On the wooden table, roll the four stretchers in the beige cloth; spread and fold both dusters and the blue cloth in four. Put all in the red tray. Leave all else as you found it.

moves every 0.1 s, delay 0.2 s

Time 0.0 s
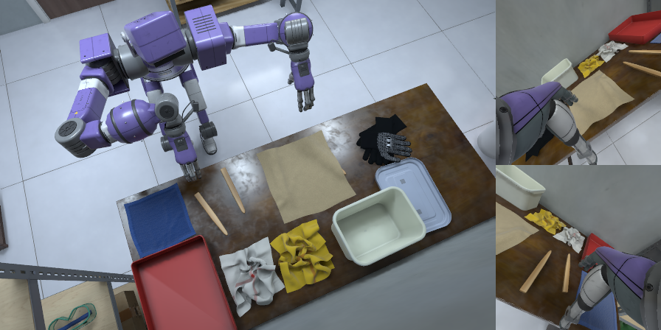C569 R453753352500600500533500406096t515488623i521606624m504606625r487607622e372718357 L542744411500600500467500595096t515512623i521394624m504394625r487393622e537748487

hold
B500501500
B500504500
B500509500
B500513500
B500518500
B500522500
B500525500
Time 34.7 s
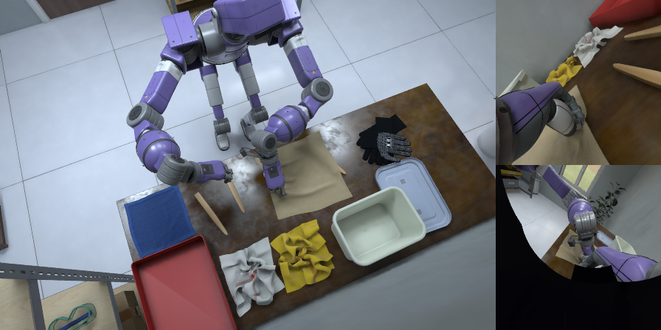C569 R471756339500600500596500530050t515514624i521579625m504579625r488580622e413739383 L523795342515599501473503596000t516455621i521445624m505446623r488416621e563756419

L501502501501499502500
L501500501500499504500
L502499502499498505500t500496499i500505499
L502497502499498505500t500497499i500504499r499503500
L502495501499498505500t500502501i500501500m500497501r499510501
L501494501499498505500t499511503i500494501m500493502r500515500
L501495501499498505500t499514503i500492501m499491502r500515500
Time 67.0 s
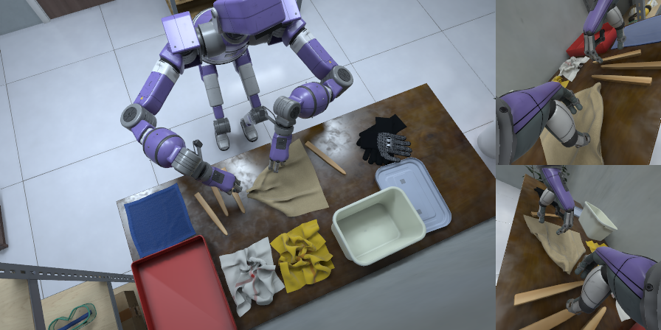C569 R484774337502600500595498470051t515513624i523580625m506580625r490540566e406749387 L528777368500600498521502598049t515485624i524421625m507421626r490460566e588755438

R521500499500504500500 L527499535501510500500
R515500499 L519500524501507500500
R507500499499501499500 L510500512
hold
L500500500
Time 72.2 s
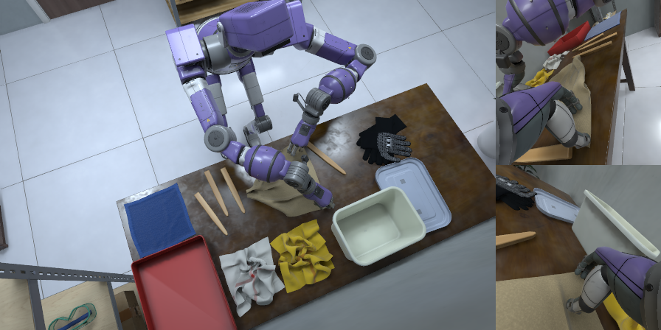C569 R565796329502600499590498456051t515514624i523580625m506580625r490540566e475754373 L547796385498600498543503590049t515485624i524421625m507421626r490460566e610760461

R499505500t501504500i500498500m500498500 L500504499t500495500m500503499
R498504501t501510500i500496500m500495499r500500498 L499504498t501490499i499504500m500505499r500500497
R497504501t501515498i500493499m500493498r500500497 L499503497t501485498i499506499m500506498
R498505500t502515498i500493499r500500497 L499503496t501489499i499504500r500500497
R498504500t501512498i500493499m500494499r500500497 L499503496t501489498i500506499m500506499r500500497
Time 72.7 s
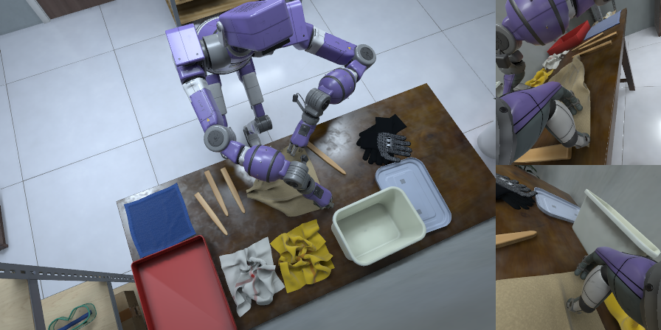C569 R564796330502600499590498457043t514518624i523576625m506576625r490540565e475754372 L546796385499600498543502590042t515482624i523424625m507425625r490460564e609760460

R498504501t501508499i500495500m500495500r500500497 L499502497t501491499i500506500m500505500
R497503501t500506499i500495500m500495500r500500497 L499502497t501492499m500505500r500500497
R497504501t500505500i500495500m500495500r500500497 L499502498t500494499i500505500m500505500r500499497
R496504501t500505499i499495499m500496499r500501497 L499503498t500494499i500505499m500505499
R496504501t500504499i499495499m500496499r500501497 L499503498i500505499m500504499r500499497
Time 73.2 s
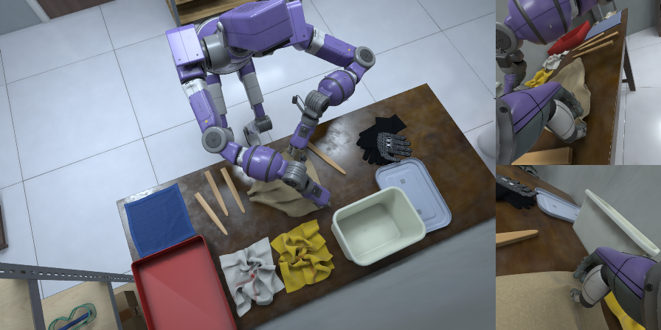C569 R563796330503600499590497457018t516534622i523568624m506567624r490540560e473755372 L546796383498600498543503590018t516466622i523433625m506433624r490460560e609761459

R496504501t500504499i500495499m500496499 L499503498t500496499i500505499m500504499r500499498
R497504501i500496500m500497500r500501498 L499503498t500497499
R497505501t500502500 L499503498t500497499i500503500m499503500r500499499
R497505501t500502500i500497500m500498500r500502499 L499503498t500497500r500499499
R496505501t500503500i500497500m500498500 L499504497i500502500m500503500r500499499
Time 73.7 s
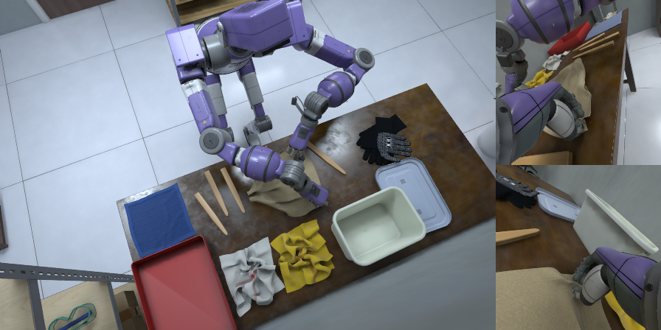C569 R562796331503600498590497457007t516539621i523561623m506561623r490542556e471756371 L545796382498600497543503590006t516460621i523439623m506439623r490458557e608762458

R496505501m500498500 L499504497t500497500
R496505501t500503499i500498500m500498500 L499503498i500501501m500503500
R496505501i500497500m500497500 L499503498t500497499i500501501
Rt500502500 Lt500496499m500503500
L500504499t500495499i500501500
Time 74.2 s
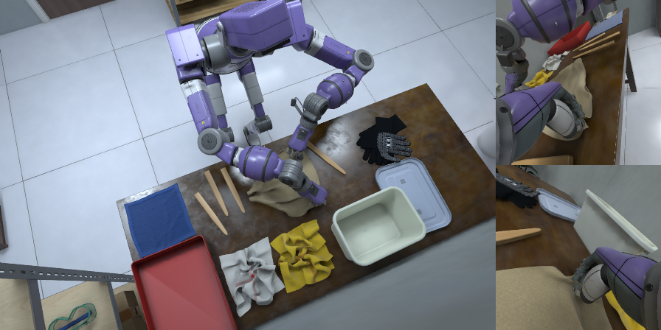C569 R561796331503600498590497457000t516543620i523558623m506558623r490543556e469757371 L544796381498600497543503590000t516459621i523444623m506443623r490457556e608763456

R499505500t500503500i500497500m500498500 Lm500503499
Rm500497499 Lt500494498i500501500
Rt501504499i499497500 Li500502500
Ri499496499m500497499
R499505500t501505498
R499503500m500497499 L500502500m500503500
R498500500 L499498500501501499500
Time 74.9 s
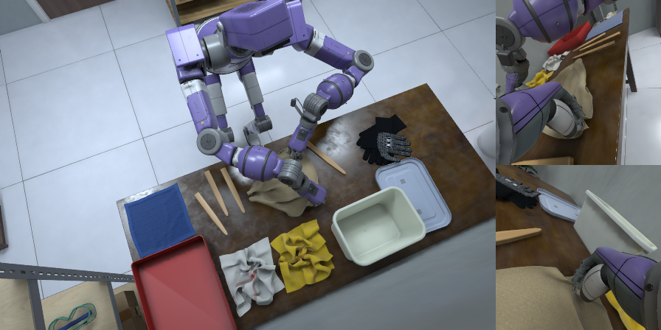C569 R560796331503600498590497457000t516543621i523556624m506556623r490543556e469757371 L544796380498600497543503590000t516458622i523445623m506444623r490457556e608763456

R497494499501500502500 L498493499
R497489498501500502500 L497488498501500499500t501493498i499503499
R497484498501500502500 L496484498501500499500
R496483499 L495483498501500499500m500503499
R494481498 L494481498i500504499
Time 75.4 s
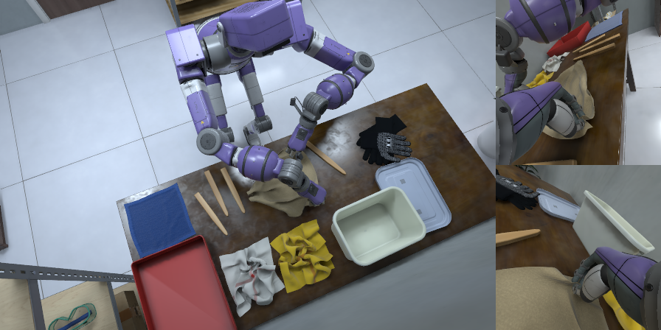C569 R559793331500600500590500456000t516543621i523556624m506556623r490543556e469754370 L543792380500600499544501590000t516458622i523444624m506445624r490457556e607761453

R492480498499500499500 L492480498499500501500
R490477496499500498500 L490477497498500501500
R487475495499500497500 L487475496497500501500t500492498i499504499
R484473494498500496500 L484473495496500502500
R482471494498500496500 L482471494496500502500m499504498
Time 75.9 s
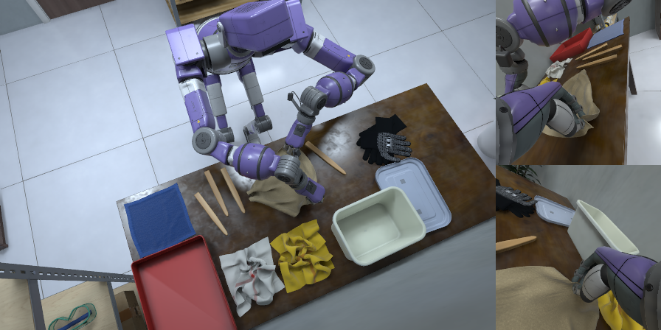C569 R555781329503600499590497457000t516543621i523556624m506556623r490543556e465750368 L539781378499600496544504590000t516458622i524444624m506445624r490457556e606758446

R480469493498500496500 L480469493496500502500t500492497i499506498m499505498
R479469493498500496500e478489495 L479469493496500502500
R477469492498500496500e477488495 L478469493496500502500
R477469492499500496500 L477469493496500502500t501491497e488484474
R477470492499500496500 L477470492496500502500
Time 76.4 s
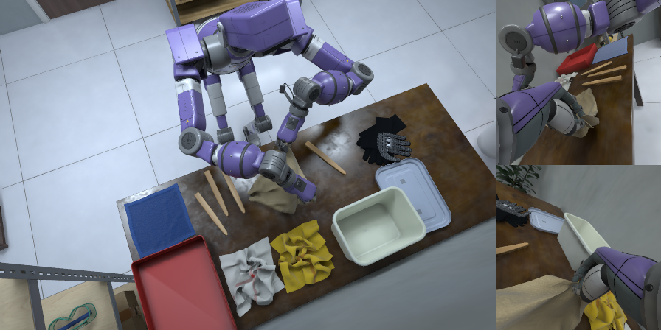C569 R544765326510599494589489457000t516543621i523556624m506556623r490543556e453746365 L528765375495599489543512589000t516457623i523444625m506445624r490457556e601754433

R478471493498500496500 L479471492496500502500
R479472493498500496500 L480473493495500503500
R479473492498500496500 L479473494495500503500m500505498
R479474492498500495500 L479473494495500502500
R478474492498500495500 L478474493495501502500
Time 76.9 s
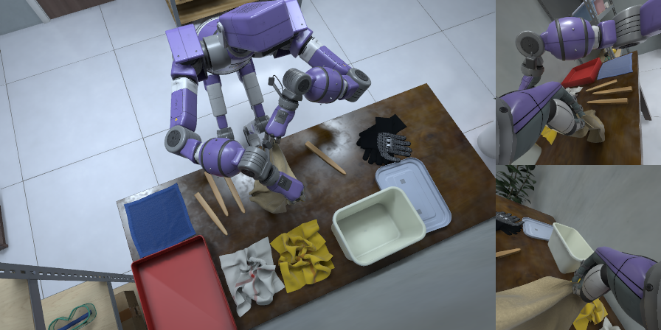C569 R533750322518598491588480457000t516543621i523556624m506556623r490543556e444742364 L517750371491598481543521588000t516457623i524444625m506445624r490457556e593746421

R477474493498500495500 L478474493495500503500
R477475493498500496500 L479475493495500503500
R477475492497500496500 L478475493495500502500
R478476492498500496500 L478476493495500502500
R481481493498500496500 L482481494496500502500
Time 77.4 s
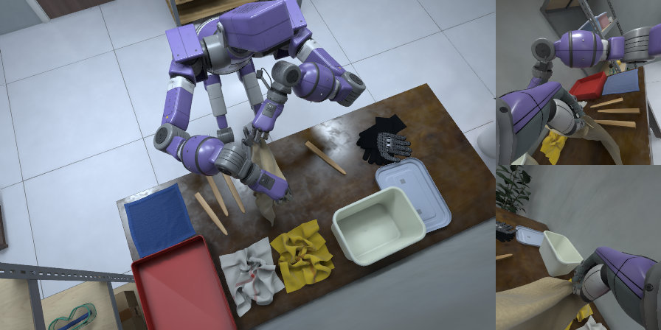C569 R522736317526596487586471458000t516543621i523556624m506556623r490543556e436739365 L505736367487595473542530586000t516457623i524444625m506445625r490457556e584738412

R487487495499500497500 L488487496
R494494498 L494493498499500501500
hold
hold
hold
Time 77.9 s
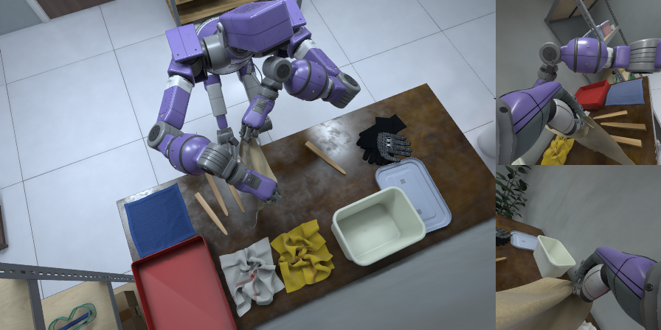C569 R516730315530594486585467459000t516543621i523556624m506556623r490543556e433737365 L499730365486594470541534585000t516457623i524444625m506445625r490457556e579734409

hold
R500500500
hold
hold
hold
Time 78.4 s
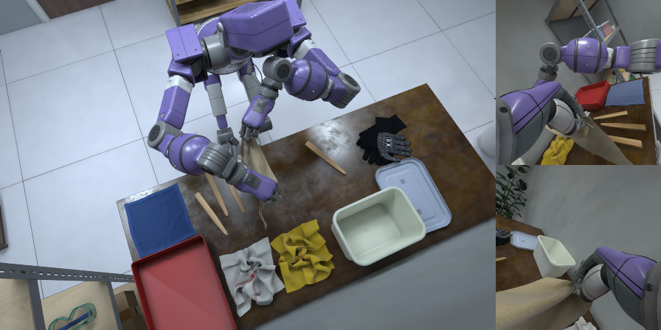C569 R516730315530594486585467459000t516543621i523556624m506556623r490543556e433737365 L499730365485594469541534585000t516457623i524444625m506445625r490457556e579734409

hold
hold
hold
hold
hold
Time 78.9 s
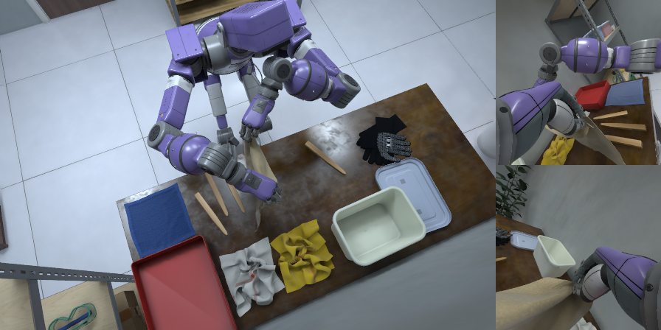C569 R516730315530594486585467459000t516543621i523556624m506556623r490543556e433737365 L499730365485594470541534585000t516457623i524444625m506445625r490457556e579734409

hold
hold
hold
hold
hold
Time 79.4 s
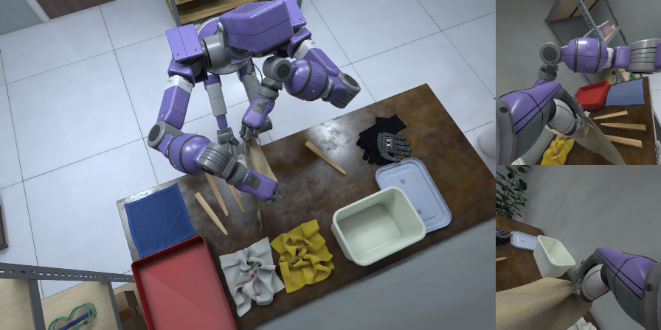C569 R516730315530594486585467459000t516543621i523556624m506556623r490543556e433737365 L499730365485594470541534585000t516457623i524444625m506445625r490457556e579734409

hold
hold
hold
hold
hold
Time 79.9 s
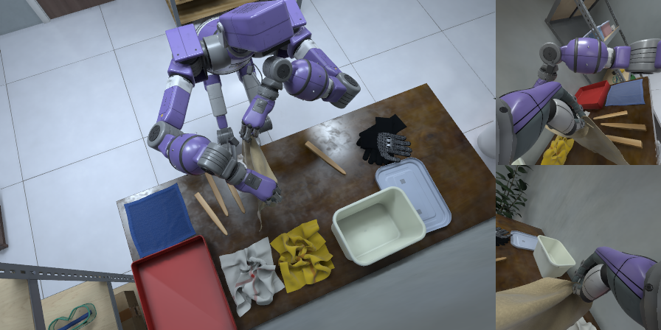C569 R516730315530594486585467459000t516543621i523556624m506556623r490543556e433737365 L499730365485594470541534585000t516457623i524444625m506445625r490457556e579734409

hold
hold
hold
hold
hold
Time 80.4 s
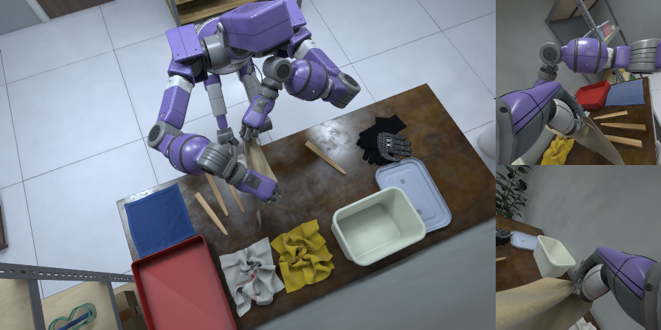C569 R516730315530594486585467459000t516543621i523556624m506556623r490543556e433737365 L499730365485594470541534585000t516457623i524444625m506445625r490457556e579734409

hold
hold
hold
hold
hold
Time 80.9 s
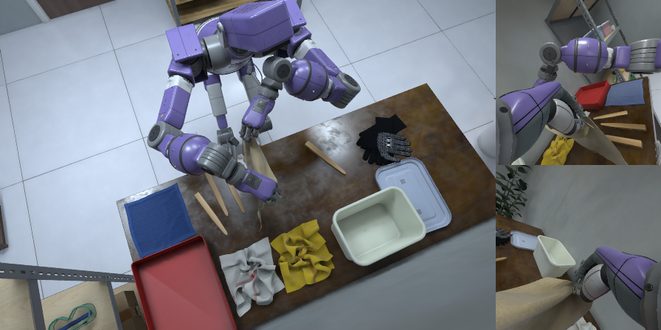C569 R516730315530594486585467459000t516543621i523556624m506556623r490543556e433737365 L499730365485594470541534585000t516457623i524444625m506445625r490457556e579734409

hold
hold
R490500496e491498502 L490500496
R479500492 L480500491
R469499487499500499500 L470501487
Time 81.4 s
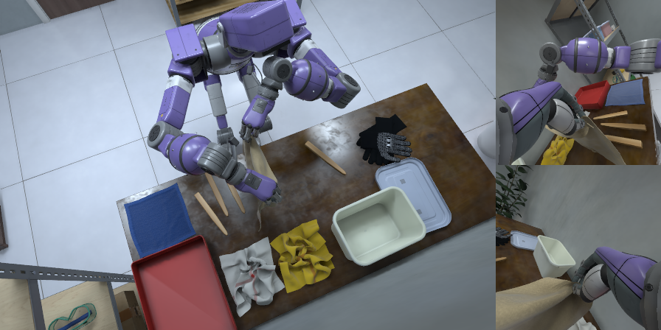C569 R515730315530594486585467459000t516543621i523556624m506556623r490543556e432737365 L498730364485594469541534585000t516457623i524444625m506445625r490457556e578734408

R468500487 L468501486
R471500488 L472501488e476493489
R478501491 L478500491e484494493
R488502495 L488502495
R496505498 L496505498
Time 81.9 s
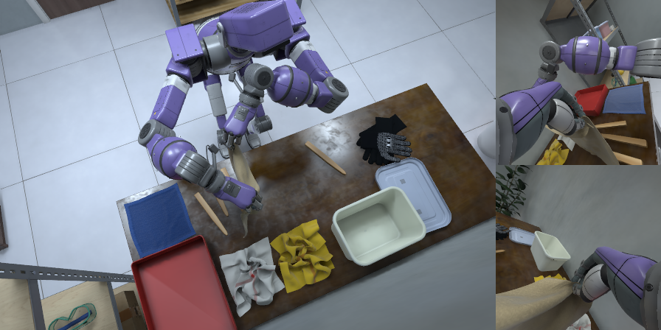C569 R500730309531594485585466459000t516543621i523556624m506556623r490543556e424737367 L484730358486594470541533585000t516457623i524444625m506445625r490457556e567731402

R503512501501500501500 L503513500501500500500
R508519503501500502500 L508520502
R512524504501500502500 L511524503502500499500
R513525504501500502500 L512525504502500499500
R514524504501500503500 L513524504503500499500
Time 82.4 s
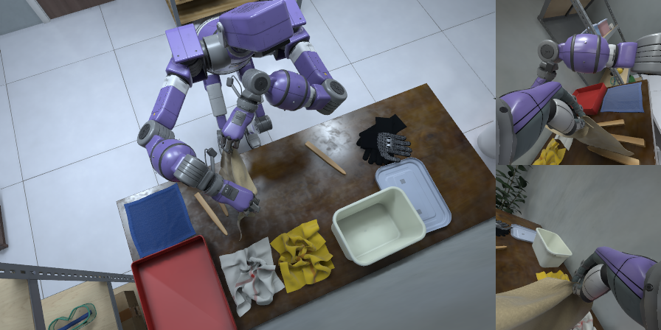C569 R502738309529595486585468459000t516543621i523556624m506556623r490543556e424741367 L485738358486595471541532585000t516457623i524444625m506445625r490457556e569736403

R515523504501500504500 L514523505503500498500
R517521505502500503500 L516521505504500498500
R518522506502500503500 L517521506504500498500
R519522506502500503500 L518521506504500498500
R520522507501500504500 L519522506504500498500
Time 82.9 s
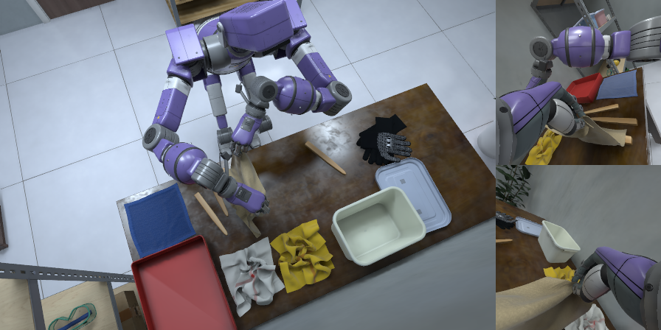C569 R510749312524597489587474458000t516543621i523556624m506556623r490543556e427746367 L493750361489597477542526587000t516457623i524444625m506445625r490457556e576743407

R520521507502500504500 L520521506503500498500
R521521507502500503500e512503498 L520522506503500498500e519510515
R521521507502500503500 L521522507504500498500
R521521507501500503500 L521521507504500498500
R522521507501500503500 L520520507504500499500
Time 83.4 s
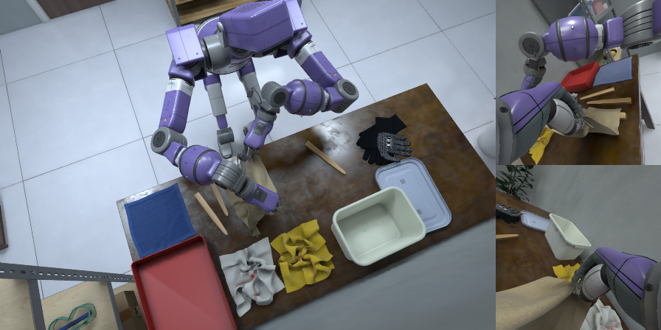C569 R520761316517598492588481457000t516543621i523556624m506556623r490543556e434748366 L504761364492598483543519588000t516457623i524444625m506445625r490457556e585749414

R522520507501500503500 L520520506503500499500
R521520507502500503500 L521520506503500498500
R521521507502500503500 L521521507503500498500
R521521507501500503500 L521521507503500499500
R523522507501500503500 L522522507503500499500
